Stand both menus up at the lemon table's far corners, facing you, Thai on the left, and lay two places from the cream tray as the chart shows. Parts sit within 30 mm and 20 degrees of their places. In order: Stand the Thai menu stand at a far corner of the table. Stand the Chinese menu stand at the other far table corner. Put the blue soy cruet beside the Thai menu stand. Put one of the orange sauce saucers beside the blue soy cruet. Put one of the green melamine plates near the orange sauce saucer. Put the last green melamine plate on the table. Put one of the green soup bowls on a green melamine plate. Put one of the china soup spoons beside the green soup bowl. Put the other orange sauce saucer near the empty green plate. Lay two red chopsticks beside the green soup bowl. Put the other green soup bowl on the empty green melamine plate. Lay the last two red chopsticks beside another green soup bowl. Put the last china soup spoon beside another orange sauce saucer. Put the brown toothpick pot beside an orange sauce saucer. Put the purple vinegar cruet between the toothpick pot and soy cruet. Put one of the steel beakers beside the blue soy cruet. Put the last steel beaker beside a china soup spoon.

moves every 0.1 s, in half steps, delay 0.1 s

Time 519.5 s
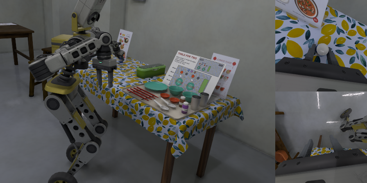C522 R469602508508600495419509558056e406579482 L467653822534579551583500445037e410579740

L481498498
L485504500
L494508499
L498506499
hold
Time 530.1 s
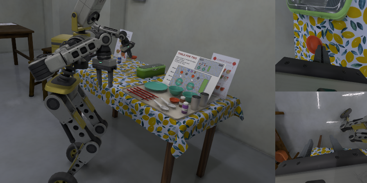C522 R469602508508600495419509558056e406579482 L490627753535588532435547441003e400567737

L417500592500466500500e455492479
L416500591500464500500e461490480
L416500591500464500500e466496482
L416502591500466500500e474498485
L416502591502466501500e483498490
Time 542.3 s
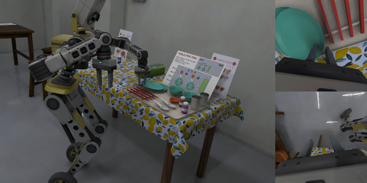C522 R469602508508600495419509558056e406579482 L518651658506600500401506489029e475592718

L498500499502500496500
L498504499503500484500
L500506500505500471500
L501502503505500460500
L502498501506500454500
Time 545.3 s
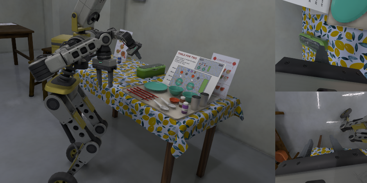C522 R469602508508600495419509558056e406579482 L509613701547577544444564448000e445578738

L469498623503446499500
L467500623504444497500
L458500619504444497500
L440500609503446499500
L420500595503446499500
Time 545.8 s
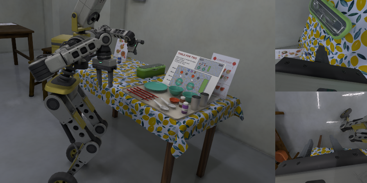C522 R469602508508600495419509558056e406579482 L500613732522575562475566429000e432575741

L402500578504448500500e431488501
L391498564504452502500e425492496
L385500552502454501500e419482489
L381502546502456501500e412458481
L380500543502456501500e419438471
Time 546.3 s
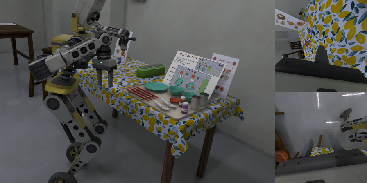C522 R469602508508600495419509558056e406579482 L471613751491574567510568427000e411571740

L383498543502456501500e427422462
L383498543502456501500e435416454
L383498543502456501500e442438455
L383500543502456501500e446466459
L381502542502456501500e452482462
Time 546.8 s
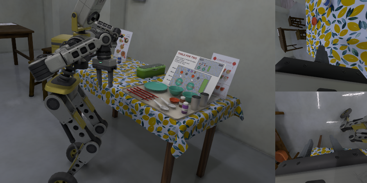C522 R469602508508600495419509558056e406579482 L438613763463572559539569439000e390552729

L384506541501456503500e458490467
L391522535501460503500e471498478
L406552531502466501500e486510493
L431580525502474501500e501524512
L465602513501486503500e520536529
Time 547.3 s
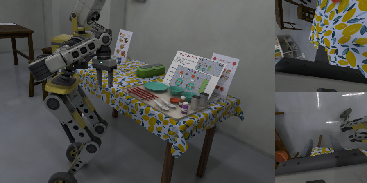C522 R469602508508600495419509558056e406579482 L407624774442571541558570460000e381552723

L489612504
L502604501500500500500
L505590498
L506574496e527536523
L506558496e525528518
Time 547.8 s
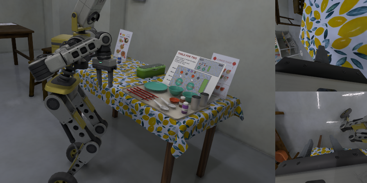C522 R469602508508600495419509558056e406579482 L405648774441570539558571461000e389560731

L505542498e520520514
L503526499e512512508
L501512498e507502503
Le502500501
hold
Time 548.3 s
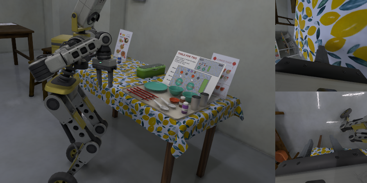C522 R469602508508600495419509558056e406579482 L406657774441570539559571461000e394565734

hold
L500500500500500500522
hold
hold
hold
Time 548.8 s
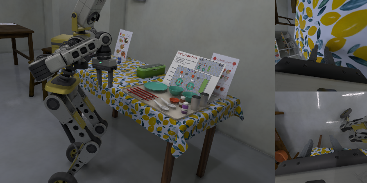C522 R469602508508600495419509558056e406579482 L406656774441570540558571461022e393564734

L505492498
L516464490
L525434485500502500500
L526410486499506497500e465470475
L540408486497514496500e465474475
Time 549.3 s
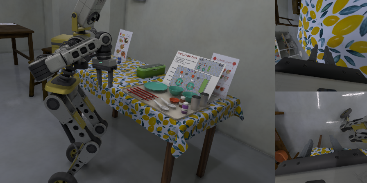C522 R469602508508600495419509558056e406579482 L410646771442571540558571460022e391561732

L574432479494530493500e488484488
L605462469493544492500e509496504
L616480464490548493500e524506515
L619488463488550492500e528514520
L618490460488550492500e536518521
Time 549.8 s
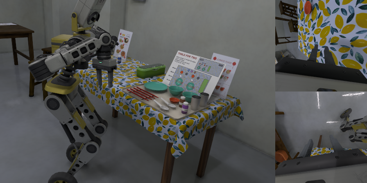C522 R469602508508600495419510558056e406579482 L435632764463578551545563437022e389558731

L618490460488548492500e544518523
L619492458487550494500e551522524
L619492458486550496500e555526524
L619490458486550498500e562530522
L617490457486550498500
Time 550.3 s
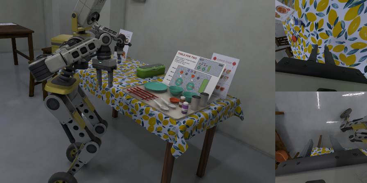C522 R469602508508600495419509558056e406579482 L471629751495586551507551414022e405566739

L615490452487550499500
L608492444486550502500
L596490432485552504500
L582490419486554502500
L566490407487554505500
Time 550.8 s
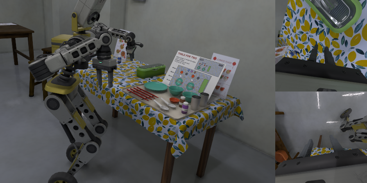C522 R469602508508600495419510558056e406579482 L499627733516592535463539416022e424572741

L552490398488552507500
L544488392488552507500
L538488390489554510500
L536490389490554511500
L535490388490552511500
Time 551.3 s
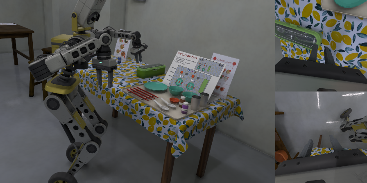C522 R469602508508600495419510558056e406579482 L511624706520596517425527439022e439577740

L535490388491552514500e588514468
L535490388493552514500e593510457
L534490390496554514500e593512446
L531502395496552514500e588510439
L530528403499546513500
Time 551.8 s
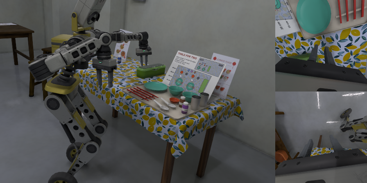C522 R469602508508600495419510558056e406579482 L520621675512599503402512483022e464582729

L523554422499536511500
L512570455499522506500
L505574485
L501564498498502499500
L500546500
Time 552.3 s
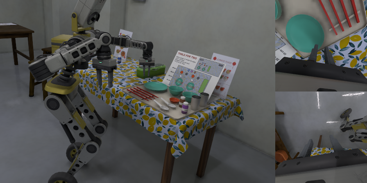C522 R469602508508600495419510558056e406579482 L524637661505600500400505506022e477588717

L499522502
L500506500
hold
hold
L500522500500500500518
L498544499
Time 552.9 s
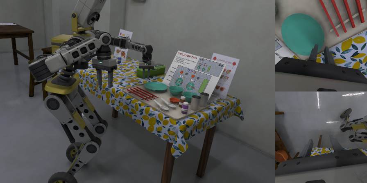C522 R469602508508600495419509558056e406579482 L524642661506600500400506506022e476591718

L498552499
L498550499
L500540500
L502528501
L500516500
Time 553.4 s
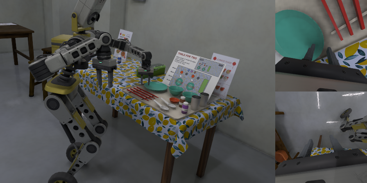C522 R469602508508600495419509558056e406579482 L524655661505600500400505506040e475596717

hold
hold
hold
L500500500500500500460
hold
hold
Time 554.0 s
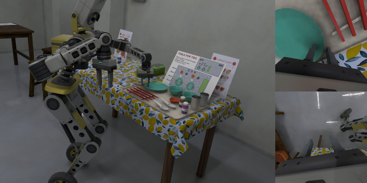C522 R469602508508600495419509558056e406579482 L524656661506600499400506506022e475596717

hold
hold
hold
L495500502
L493492501
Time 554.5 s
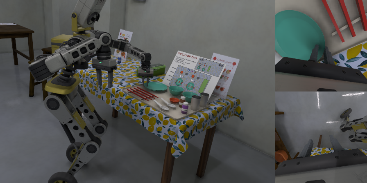C522 R469602508508600495419509558056e406579482 L524656661508600499401508507019e475596717

L488484501
L484482501
L479486501
L472494503
L470500503
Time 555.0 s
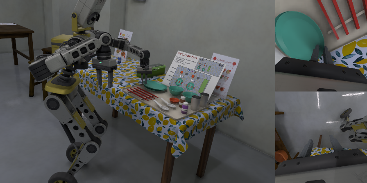C522 R469602508508600495419509558056e406579482 L521651661508600499401508507015e474594719

L471502502
L473502501
L477502502
L484504501
hold
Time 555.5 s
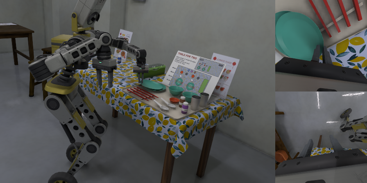C522 R469602508508600495419509558056e406579482 L515650661507600500400507507010e471594722

L496504500
hold
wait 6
L497504501500498504518
hold
L498500499
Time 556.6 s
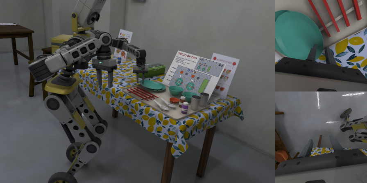C522 R469602508508600495419509558056e406579482 L514651662506600500400506506028e471594721

hold
L500500500499500493500
L502502501499500478500
L502504501499500464500
L500502500498500457500
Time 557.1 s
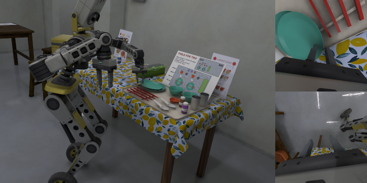C522 R469602508508600495419509558056e406579482 L515651662517599500402517506028e469594723

L500500500496500456500
L499500502496500456500
L502500501496500461500
L500500500498500466500
L500500500500500476500
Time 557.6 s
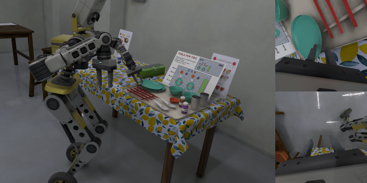C522 R469602508508600495419509558056e406579482 L514651662556583497417556505028e458596730

hold
L500500500
hold
hold
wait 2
L500500500498500499472
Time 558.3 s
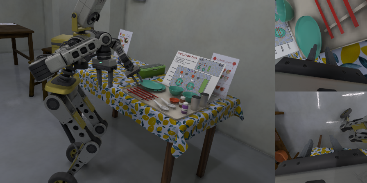C522 R469602508508600495419509558056e406579482 L514651662560580497420560505028e457596730

hold
hold
L497504501501500503500
L499490502501500503500
L502464501500500500500
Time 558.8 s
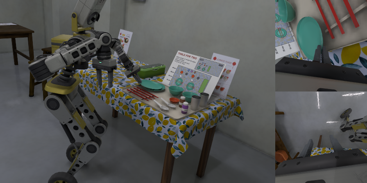C522 R469602508508600495419509558056e406579482 L515650662561579496421561505005e456596731

L502432501499500497500
L500406500e505460509
L504388506501498498500e507450508
L502382519501492498500e501454507
L501396545501480498500
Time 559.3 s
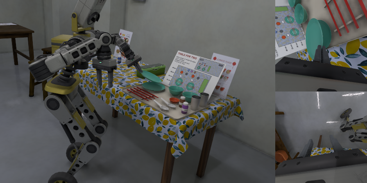C522 R469602508508600495419509558056e406579482 L515624664561579498421561503003e457585733

L499422579499462497500
L500454604500450496500
L499480615502446496500
L498494618502444496500
L495498619502444496500
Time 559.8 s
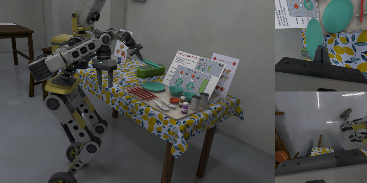C522 R469602508508600495419509558056e406579482 L514613688559578522427563472003e448580737

L488500616502444496500
L481500612504444497500
L464500605504444497500
L444500597504444497500
L422498587503446499500
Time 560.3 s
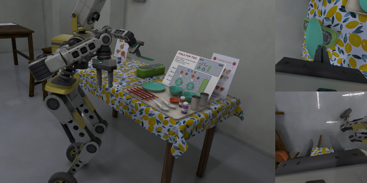C522 R469602508508600495419509558056e406579482 L508613719540576551454565440003e435576740

L403500576503446499500
L392500566503448499500e420480500
L388500560503450499500
L386498559504450500500
L384500559504450502500
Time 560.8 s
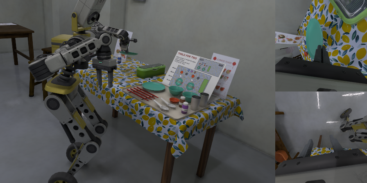C522 R469602508508600495419509558056e406579482 L480613739511575566489566426003e415570741

L387500558502450501500e419452471
L388500556502450501500e427440463
L388498556504452502500e433450460
L386498555504452502500e437468460
L386498555504450502500e443478462
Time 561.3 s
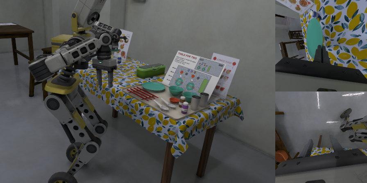C522 R469602508508600495419509558056e406579482 L448613755478573564524568431002e392557732

L387498553504450502500e453484465
L388502551503450504500e457490469
L388508551501450503500e470494475
L398528547501456503500e482502487
L415556540503464504500e496514503
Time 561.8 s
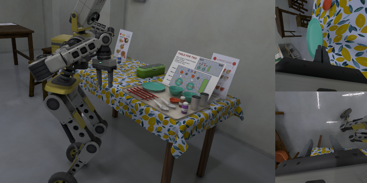C522 R469602508508600495419509558056e406579482 L416615770449572547553569450002e379553723

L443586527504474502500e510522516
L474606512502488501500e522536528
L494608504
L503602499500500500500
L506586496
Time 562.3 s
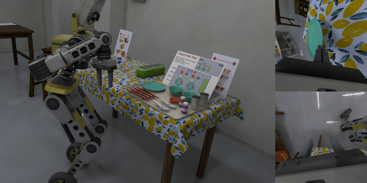C522 R469602508508600495419509558056e406579482 L405641775441571539559570461002e382560727

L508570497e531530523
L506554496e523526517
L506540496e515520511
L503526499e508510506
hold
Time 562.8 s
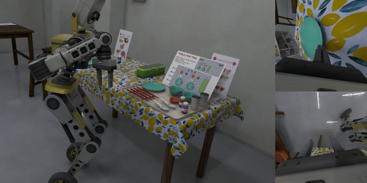C522 R469602508508600495419509558056e406578482 L407656774441570539558571461004e390567733

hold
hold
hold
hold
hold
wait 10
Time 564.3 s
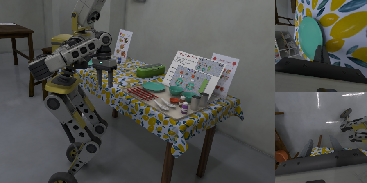C522 R469602508508600495419509558056e406578482 L407657774441570539558571461004e391568734

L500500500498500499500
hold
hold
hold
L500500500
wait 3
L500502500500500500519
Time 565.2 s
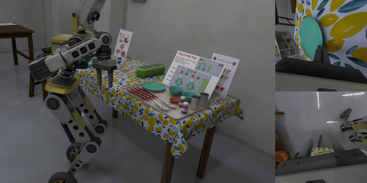C522 R469602508508600495419509558056e406578482 L407656774441570539558571460004e391568734

hold
hold
L500502500
hold
L508484493499500497500
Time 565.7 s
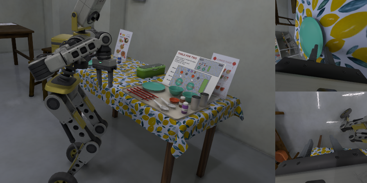C522 R469602508508600495419509558056e406578482 L407656774440570539558571460022e391568734

L521458483500500496500
L541444473497504492500
L565444460491512487500e475490486
L584458449486518482500e482500492
L598474442483522479500e497508501
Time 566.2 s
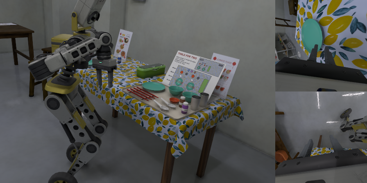C522 R469602508508600495419509558056e406578482 L416646768447575539561566455023e387564731

L605482436480524477500e510514507
L606484435479524479500e518518513
L606484435478522481500e533520520
L606484435476522480500e541520521
L604484434476524480500e543522520
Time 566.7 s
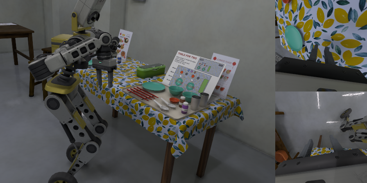C522 R469602508508600495419510558056e406578482 L444640751472590533559543432023e391568734

L603482431475524482500e554522521
L603482431475522484500e565518522
L604482434475522484500e568518521
L602482433474524485500
L601482430473524487500
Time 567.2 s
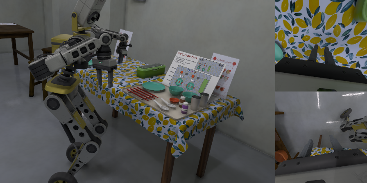C522 R469602508508600495419510558056e406578482 L473635732493599514547516413023e407574740

L601480430473522487500
L601480430473522487500
L599480429472524489500
L599478429471524491500
L597478430470522493500
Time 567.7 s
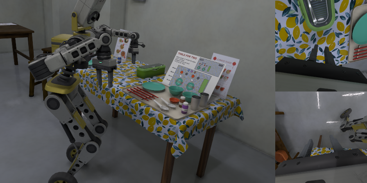C522 R469602508508600495419510558056e406578482 L501629712504599488526487404023e430575741

L597480430469522495500
L597480430471524495500
L597482430471524495500e598500460
L590502434472520498500e593502453
L581528441474518499500e584516447
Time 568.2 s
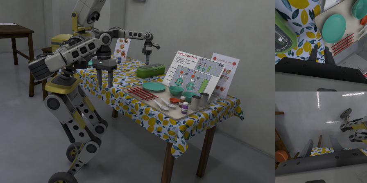C522 R469602508508600495419510558056e406578482 L531623690501590457501457410023e463576730

L556554460483514499500
L528572482492506498500
L509570495
L500558500500500500500
L499536502
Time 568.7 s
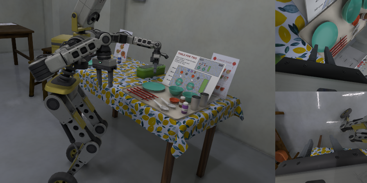C522 R469602508508600495419510558056e406579482 L541637683497584447494447416023e472582723

L500516500
hold
hold
L502522505500500500496
L503546508
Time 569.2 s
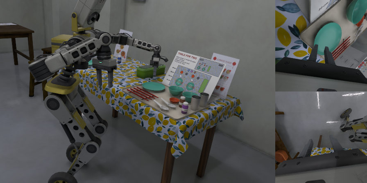C522 R469602508508600495419509558056e406579482 L541642683497585447494447416023e472584723

L504556506
L504552502502500501500
L501540494
L500528491
L499514493
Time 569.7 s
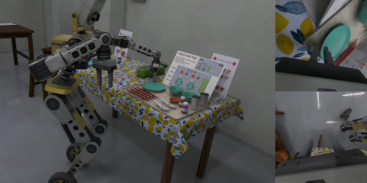C522 R469602508508600495419509558056e406579482 L542655683497585447494447415019e475589719

L501504498
hold
hold
hold
L499502502500500500481
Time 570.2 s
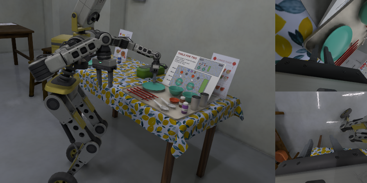C522 R469602508508600495419509558056e406579482 L542657682497585447494447415019e475590719

hold
hold
hold
hold
L498494504
L498470504504500502500
